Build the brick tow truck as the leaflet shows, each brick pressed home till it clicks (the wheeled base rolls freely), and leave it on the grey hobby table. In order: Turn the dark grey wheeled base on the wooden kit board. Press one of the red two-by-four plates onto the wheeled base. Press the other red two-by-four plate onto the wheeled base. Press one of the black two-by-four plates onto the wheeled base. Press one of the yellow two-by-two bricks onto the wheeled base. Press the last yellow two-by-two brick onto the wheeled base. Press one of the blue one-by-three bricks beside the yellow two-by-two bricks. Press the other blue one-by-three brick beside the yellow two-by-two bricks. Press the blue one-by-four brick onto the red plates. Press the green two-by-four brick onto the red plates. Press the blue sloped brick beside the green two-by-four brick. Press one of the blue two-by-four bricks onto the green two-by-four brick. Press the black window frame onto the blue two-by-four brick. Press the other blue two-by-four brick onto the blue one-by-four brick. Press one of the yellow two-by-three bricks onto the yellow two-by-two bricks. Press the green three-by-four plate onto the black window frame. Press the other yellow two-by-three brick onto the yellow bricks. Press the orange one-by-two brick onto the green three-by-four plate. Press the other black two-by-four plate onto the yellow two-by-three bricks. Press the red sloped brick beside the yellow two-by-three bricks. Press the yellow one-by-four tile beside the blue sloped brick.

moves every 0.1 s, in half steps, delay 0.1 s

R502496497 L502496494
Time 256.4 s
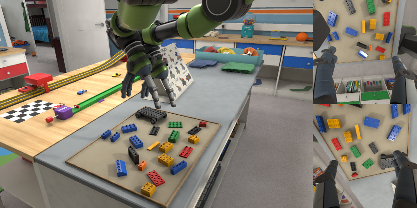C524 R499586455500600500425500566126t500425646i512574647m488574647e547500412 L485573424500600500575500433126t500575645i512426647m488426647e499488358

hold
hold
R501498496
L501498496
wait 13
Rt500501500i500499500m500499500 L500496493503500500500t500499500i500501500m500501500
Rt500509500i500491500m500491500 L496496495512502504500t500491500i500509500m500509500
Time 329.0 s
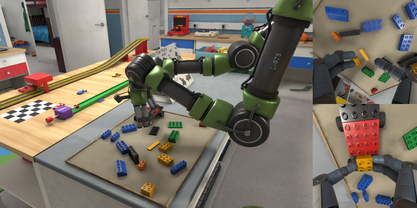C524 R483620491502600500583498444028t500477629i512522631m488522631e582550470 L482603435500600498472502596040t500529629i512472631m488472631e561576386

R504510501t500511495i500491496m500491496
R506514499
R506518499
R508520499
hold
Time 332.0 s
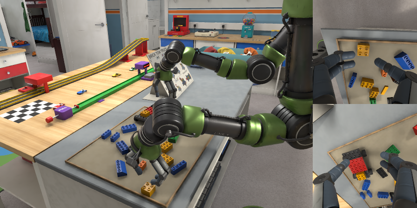C524 R508604504500600500567500426072t500455645i512544647m488544647e602565473 L491620381500600501415500553040t500529629i512472631m488472631e591576382

hold
hold
hold
hold
L502514501
L502528501
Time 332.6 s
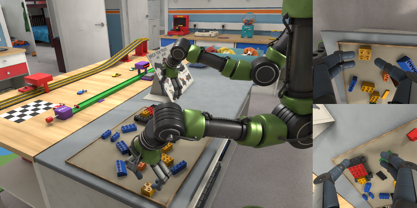C524 R513603507500600500564500423072t500455645i512544647m488544647e606567473 L491622380500600500415500553040t500529629i512472631m488472631e591575382

L502538501
L500536500
L500526500
L500516500
hold
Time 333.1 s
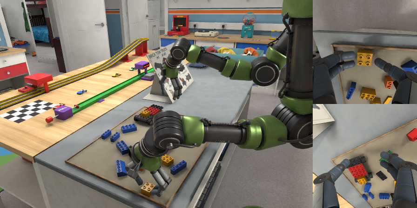C524 R513603507500600500564500423072t500455645i512544647m488544647e606566473 L491628380500600500415500553040t500529629i512472631m488472631e591575382

L503502500
hold
hold
Lt500495500i500505500m500505500
hold
Lt500495500i500505500m500505500
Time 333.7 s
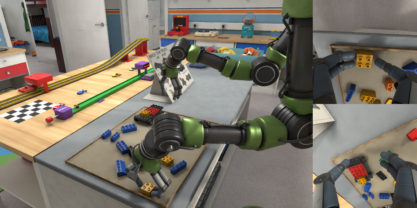C524 R513603507500600500564500423072t500455645i512544647m488544647e606566473 L491629380500600500415500553038t500528629i512473631m488473631e591575382

Lt500495500i500505500m500505500
Lt500498500i500505500m500505500
Lt500499499i500501499m500501499
Lt500497498i500502499m500502499
Lt500495497i500502498m500502498
L502496501
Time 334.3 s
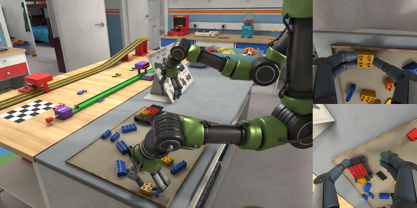C524 R513603507500600500564500423072t500455645i512544647m488544647e606566473 L491629380500600500415500553029t500524629i512478631m488478631e591575382

L503490500i500503499m500503499
L503474500t500496499
L502454501
L500438523500506500500
L498430559500518500500
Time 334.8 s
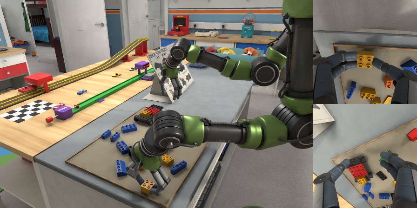C524 R513603507500600500564500423072t500455645i512544647m488544647e606566473 L491626380500600500415500553028t500523629i512478631m488478631e591575382

L496438598500532500500
L494454626500542500500
L493470641502552501500
L494480646502558501500
L493484648503564500500
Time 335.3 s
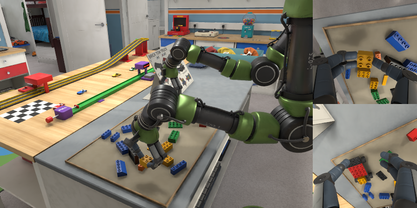C524 R513603507500600500564500423072t500455645i512544647m488544647e606566473 L490615398500600499428500569028t500523629i512478631m488478631e587576379

L493486648501570498500
L493486648503572500500
L493486648502576501500
L493486648502576501500
L493486648503576500500
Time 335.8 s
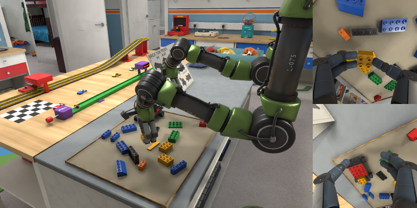C524 R513603507500600500564500423072t500455645i512544647m488544647e606566473 L488613428500600499467501595028t500523629i512478631m488478631e572577381

L493486648501574498500
L493486648501572498500
L493486648500570500500
L493486648502566501500
L493486648503560500500
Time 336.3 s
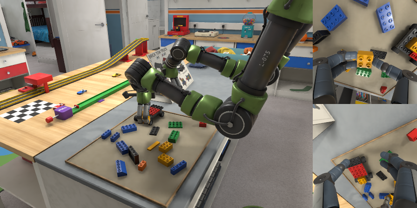C524 R513603507500600500564500423072t500455645i512544647m488544647e606567473 L486610458500600499519501598028t500523629i512478631m488478631e553573394

L493488648503554500500
L495494632503544500500
L499502604502532501500
R503498500 L499510567502518501500
L499512534
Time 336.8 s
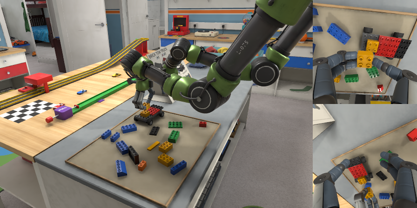C524 R513603507500600500564500423072t500455645i512544647m488544647e606567473 L484609486500600500553500585028t500523629i512478631m488478631e539563413

L500510513
hold
L503502500500500500500
hold
hold
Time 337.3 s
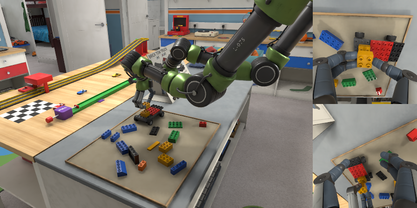C524 R513603507500600500564500423072t500455645i512544647m488544647e606567473 L484611491499600500556500583028t500523629i512478631m488478631e537561416

L501498498
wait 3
L498510499
L496522499499502502500
L496524499
L498518499
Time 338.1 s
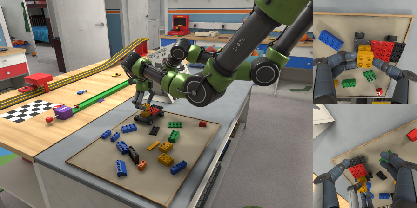C524 R513603507500600500564500423072t500455645i512544647m488544647e606567473 L484613490500600500556500583028t500523629i512478631m488478631e537561416

hold
L501504498t500497499i500504498m500504498
L501504498
L501504498
hold
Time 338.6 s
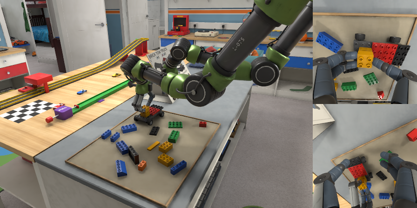C524 R513603507500600500564500423072t500455645i512544647m488544647e606567473 L483615490499600499556501583028t500523629i512478630m488478630e536561416

hold
L503504500t500495499m500504499
L503508500t500491496i500507497m500507497
L504512498t500489494i500509496m500509496
L502514497t500489495
L504518495i500509497
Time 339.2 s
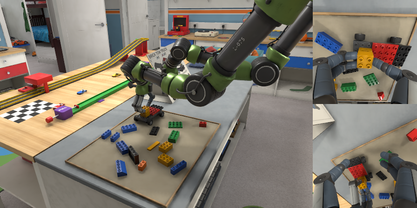C524 R513603507500600500564500423072t500455645i512544647m488544647e606567473 L483616490499600500556501583026t500522628i512478629m488479629e536561416

L504520495m500509497
hold
hold
L504510498
L502504497
L502500497
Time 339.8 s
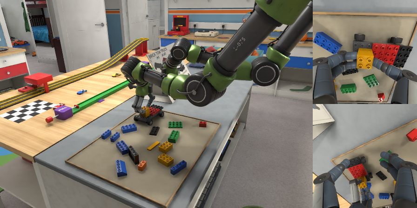C524 R513603507500600500564500423072t500455645i512544647m488544647e606567473 L483617490499600500556501583026t500521628i512478629m488479629e536561416

L502498497500500500500
hold
R503498500 L503498500
hold
hold
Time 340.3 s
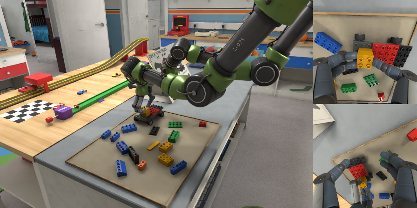C524 R513603508500600500564500423072t500455645i512544647m488544647e606567473 L483617490499600500556501583026t500522628i512478630m488479630e537561416

Lt500493497i500506498m500506498
L503496500t500498500i500502500m500502500
L501492498t500501500i500499500m500499500
L501484498t500502500i500498500m500498500
L500462497t500503499i500497499m500497499
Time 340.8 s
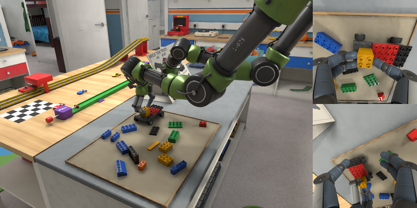C524 R513603508500600500564500423072t500455645i512544647m488544647e606567473 L483617490499600500556501583028t500523629i512478630m488478630e537561416

L493442492t500505500i500495500m500495500
L466442469500496500500t500510502i500491502m500491502
L432458444500494500500
L407488421500490500500m500494502
L393512413500488500500t500502501
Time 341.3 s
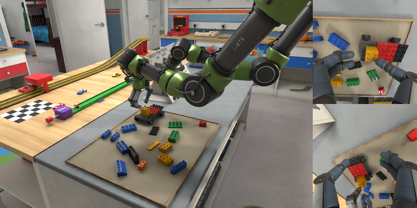C524 R513603508500600500564500423072t500455645i512544647m488544647e606567473 L479608487499600500555501583046t500532630i512469632m488469631e534561415

L391530409498488499500i500499501
L389534411500488500500
L392538410500488500500
L397540414500488500500
L416540429500490500500
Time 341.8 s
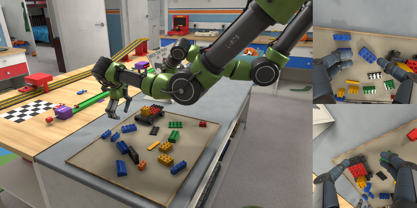C524 R513603508500600500564500423072t500455645i512544647m488544647e606567473 L456613469500600500548500588051t500535631i512467633m488467632e523556410

L440536447
L466528469
L485520486
hold
L503504500
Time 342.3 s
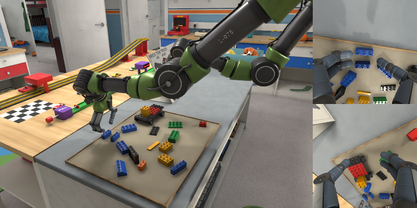C524 R513603507500600500564500423072t500455645i512544647m488544647e606567473 L444620459500600500544500590051t500535631i512467633m488467632e514549407

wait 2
L503498500
hold
L503506500
L503520500500498500500
L503532500
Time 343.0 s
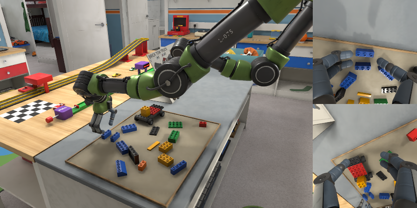C524 R513603507500600500564500423072t500455645i512544647m488544647e606567473 L443622458500600500544500590051t500535631i512467633m488467632e513549407

L501536498
L500530500
L503520500
L503510500
hold
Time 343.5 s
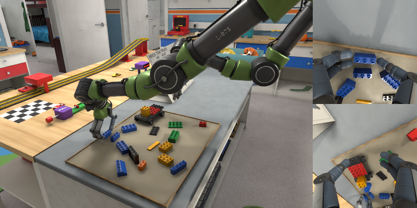C524 R513603507500600500564500423072t500455645i512544647m488544647e606567473 L443628458500600500544500590051t500535631i512467633m488467632e511546408

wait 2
Lt500496498i500504498m500504498
Lt500495498i500505498m500505498
hold
Lt500499499i500503499m500503499
Lt500497499i500502499m500502499
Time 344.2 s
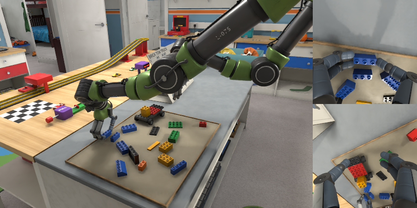C524 R513603507500600500564500423072t500455645i512544647m488544647e606567473 L443629458500600500544500590044t500532630i512471631m488470631e511546408

Lt500496499i500502499
L504496501
L504490501
L506484502
L512472507
L523460520500502500500
L546452542500504500500
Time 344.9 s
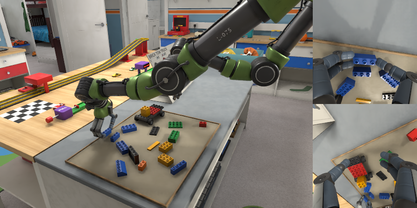C524 R513603507500600500564500423072t500455645i512544647m488544647e606567473 L444626459500600500544500590043t500530630i512470631m488470630e512547408

L566448565500508500500
L583450583500510500500
L589452591500512500500
L593454593500512500500
L593456593500514500500
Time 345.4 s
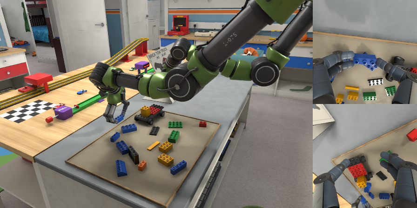C524 R513603508500600500564500423072t500455645i512544647m488544647e606567473 L457617473500600500549500587043t500530630i512470631m488470630e521554412

L593462593501512498500
L591472589501510498500
L571496569501508498500
L548516546
L524526521
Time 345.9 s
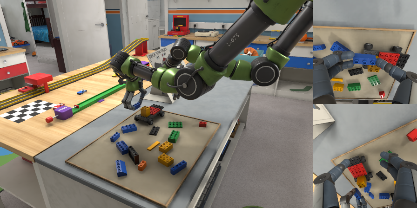C524 R513603508500600500564500423072t500455645i512544647m488544647e606567473 L474612490500600500555500583043t500530630i512470631m488470630e529556418

L511522508
hold
hold
hold
hold
L504512501500498503500
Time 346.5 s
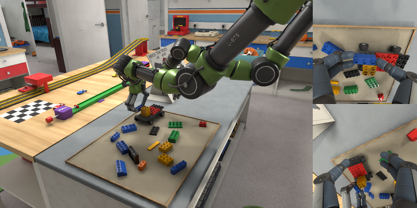C524 R513603508500600500564500423072t500455645i512544647m488544647e606567473 L476615492500600500556500583043t500530630i512470631m488470630e530556419

L509526502
L513528502499498504500
L512520501
L507510500
L504506501
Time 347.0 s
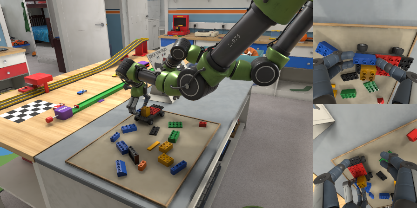C524 R513603508500600500564500423072t500455645i512544647m488544647e606567473 L477619493498600500555501584043t500530630i512470631m488470630e532557419

L503504500
L503504500
hold
hold
L501498498
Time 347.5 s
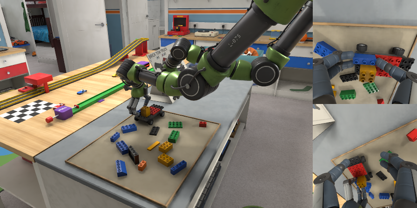C524 R513603508500600500564500423072t500455645i512544647m488544647e606567473 L478620493498600500555501584043t500530629i512470631m488470630e532557419

L501494498500500500500
hold
L501492498
L503492500
hold
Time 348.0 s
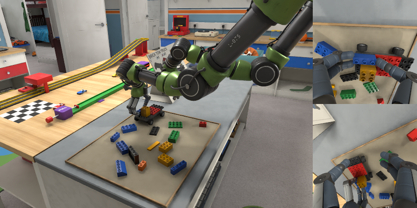C524 R513603508500600500564500423072t500455645i512544647m488544647e606567473 L477620493498600500555501584043t500530629i512470631m488470630e532557419

L503498500
L503502500
L503504500
L503504500
L503504500
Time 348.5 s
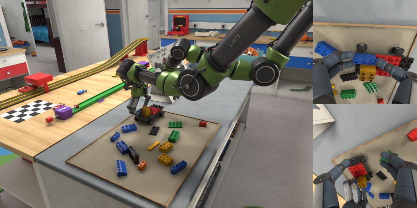C524 R513603508500600500564500423072t500455645i512544647m488544647e606567473 L478620493498600500555501584043t500530629i512470631m488470630e532557419

hold
L501502498
hold
hold
hold
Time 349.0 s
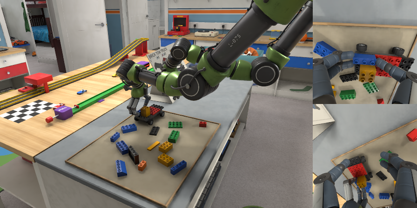C524 R513603508500600500564500423072t500455645i512544647m488544647e606567473 L478620493499600500555501584043t500530629i512470631m488470630e532557419

L503500500t500499500
L503496500t500499500i500501500m500501500
L503490500t500501500i500499500m500499500
L501480498t500503500i500497501m500497502
L501470498t500504502i500496503m500496504
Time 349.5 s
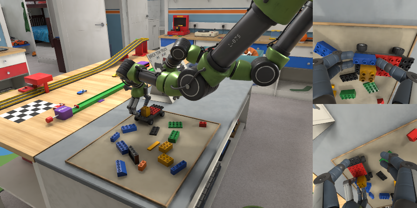C524 R513603508500600500564500423072t500455645i512544647m488544647e606567473 L478620493499600500555501584045t500531629i512469631m488469631e532557419

L502460497t500507507i500493507m500493508
L502450497t500511515i500488515m500492513
L498444493497500500500t500507513i500491512m500495510
L480444467487500508500t500506508m500495507
L461452443476502512500
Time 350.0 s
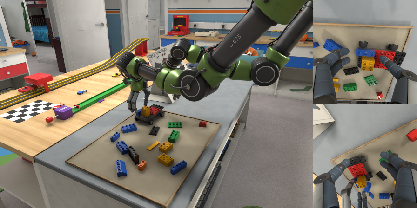C524 R513603508500600500564500423072t500455645i512544647m488544647e606567473 L477611492498600500555501583069t500543644i512456646m488459644e532558419

L462478444478500513500
L475504461
L492516481493500502500
hold
hold
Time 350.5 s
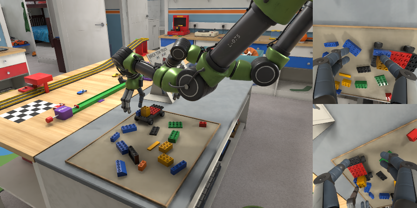C524 R513603508500600500564500423072t500455645i512544647m488544647e606567473 L471609484492599489555514582072t500545645i512456646m488456647e531557418

hold
hold
L500504503499500502500
L498508506
L501514506499502502500
L503516502
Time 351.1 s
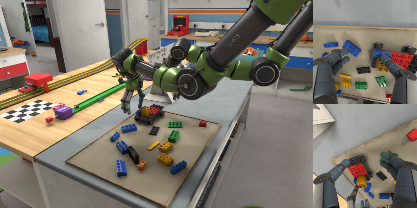C524 R513603508500600500564500423072t500455645i512544647m488544647e606567473 L471610484492599488555515582072t500545645i512456646m488456647e531557419

L506516499
L506516495
L508520493
L508520493
L505518494
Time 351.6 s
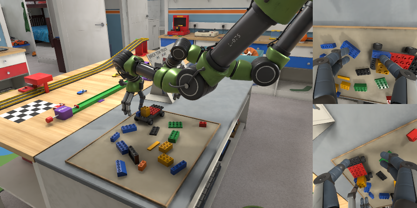C524 R513603507500600500564500423072t500455645i512544647m488544647e606567473 L472612484492599489556514582071t500544645i512456646m488456647e531557419

L504516495t500502501
L500508497t500503501
L498500499
L497494500t500504501
L496488502
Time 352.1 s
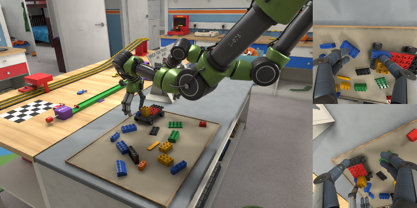C524 R513603508500600500564500423072t500455645i512544647m488544647e606567473 L472612484492599489556513582071t500544645i512456646m488456647e531557419

L496480502t500503501
L499472502
L501474498t500499500
L503482500
Lt500498499
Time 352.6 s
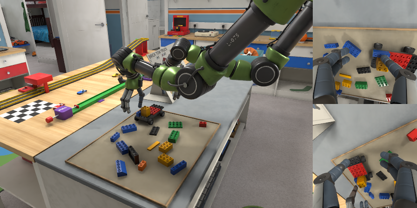C524 R513603508500600500564500423072t500455645i512544647m488544647e606567473 L471609485492599488556515582074t500547646i512456646m488456647e530556419

hold
hold
hold
L493504480503498500500t500492490i500509489m500508489
L481510458504494498500t500491493i500506497m500506497
L465518431507490498500t500487498i500509499m500509499
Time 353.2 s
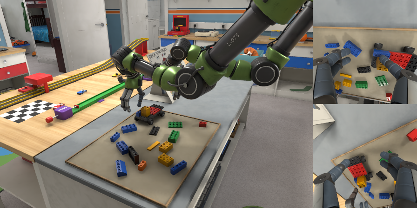C524 R513603508500600500564500423072t500455645i512544647m488544647e606567473 L470608484492599488555514582061t500540641i512462641m488462642e530556419

L455524413511486496500t500497493i500503493m500503493
L448526403514482495500i500501493m500501493
L449528398513480492500t500502493i500499493m500499493
L449530398513480492500t500497498i500501499m500501499
L451532402510482493500t500486495i500510497m500510497
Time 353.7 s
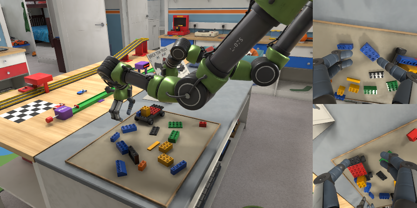C524 R513603507500600500564500423072t500455645i512544647m488544647e606567473 L461614466497600495546506588052t500535632i512466635m488465635e529560409

L461534420508486496500t500500499i500501498m500501498
L472532444i500498498
L486524469503496500500
L495518486
hold
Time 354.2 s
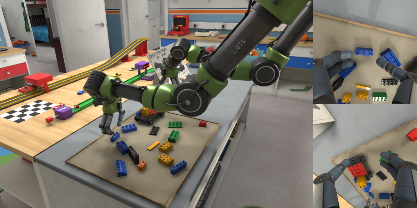C524 R513603507500600500564500423072t500455645i512544647m488544647e606567473 L454620453500600500539500592049t500534631i512467633m488467633e526561401

hold
hold
hold
L502514501
L502528501
L502538501
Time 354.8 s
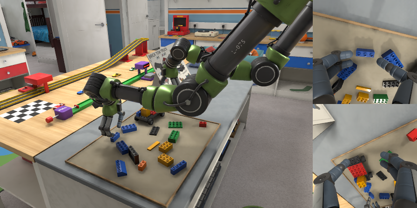C524 R513603507500600500564500423072t500455645i512544647m488544647e606567473 L454622453500600500539500592050t500534631i512467632m488467633e526561401

L502536501
L502526501
L503516500
hold
hold
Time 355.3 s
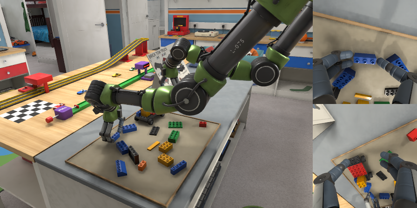C524 R513603507500600500564500423072t500455645i512544647m488544647e606567473 L453628453500600500539500592050t500534631i512467632m488467633e525560402

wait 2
Lt500495499i500505498m500504498
hold
Lt500496499m500504498
Lt500502500i500498500m500499500
Lt500497498i500502499m500499500
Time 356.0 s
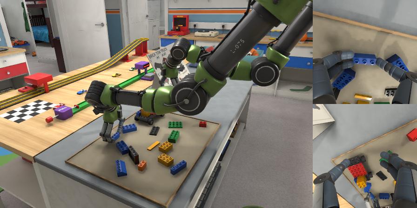C524 R513603507500600500564500423072t500455645i512544647m488544647e606567473 L454629453500600500539500592044t500531630i512470631m488470631e525560402

Lt500495498i500503499m500500499
L502494501m500501500
L502490501t500497499
L502476501i500504499m500502499
L503458500m500502499
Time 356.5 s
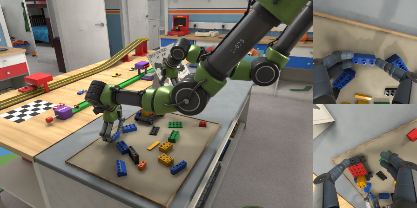C524 R513603507500600500564500423072t500455645i512544647m488544647e606567473 L453628453500600500539500592043t500529629i512470631m488469631e525560402

L511434506
L524412518500502500500
L544406538498506499500
L566418558498510499500
L586442575498514499500
